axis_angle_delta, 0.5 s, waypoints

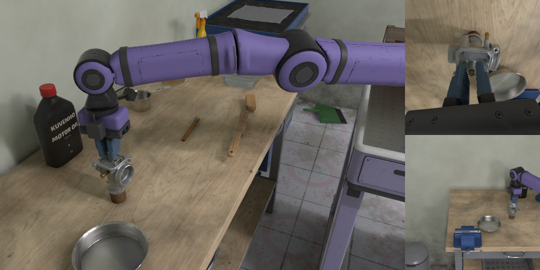R 722 -803 152, 1 0 -100, -18 98 0, 14. Camera 1234 -332 622, -76 -35 -55, -42 91 -1

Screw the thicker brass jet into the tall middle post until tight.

position: 0.0 0.0 0.1; rotation: -0.01 0.00 1.00 59.9
